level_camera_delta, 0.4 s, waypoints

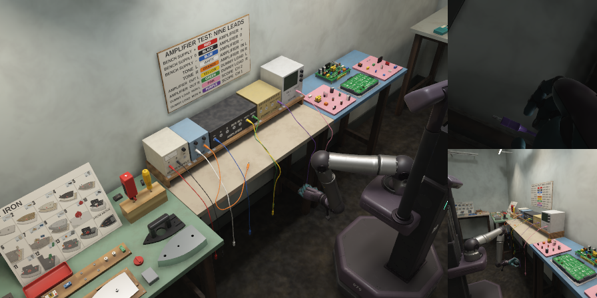R 365 1665 1568, -3 22 97, -100 -4 -2, 18, tips 17 24 107, 17 70 108, 7 43 74, -10 40 66, -22 39 60. Base. Camera 2113, -4 65 76, 100 6 0

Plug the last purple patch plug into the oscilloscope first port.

R500501501503499500499t500501500i500499499m500500499r500500500l501500499 B500500500
